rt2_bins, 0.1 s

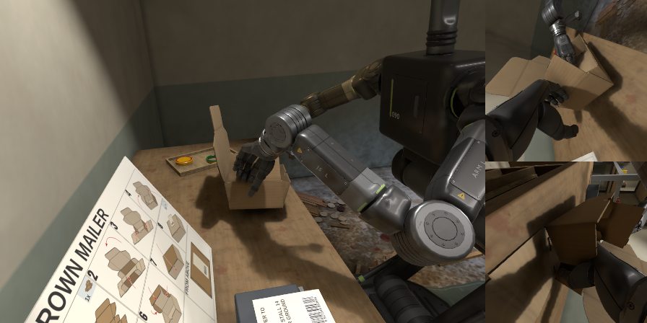R 525 -151 829, 78 -3 -62, 3 100 -1, 0, tips 20 46 121, 17 57 126, 5 53 125, -12 47 121, -28 50 108. L 530 87 931, 45 -4 -89, 2 100 -3, 58, tips 15 -9 124, 21 -82 125, 4 -82 125, -13 -85 122, -28 -87 110. Base. Camera 595 757 1277, -7 -92 -39, -99 10 -6

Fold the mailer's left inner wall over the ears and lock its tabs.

0 128 128 128 128 128 128 255 128 128 128 128 128 128 128 128 128 128 128 128 128 128 128 129 121 117 128 122 125 94 128 128 128 128 128 128 128 128 128 128 128 128 128 128 128 128 128 128
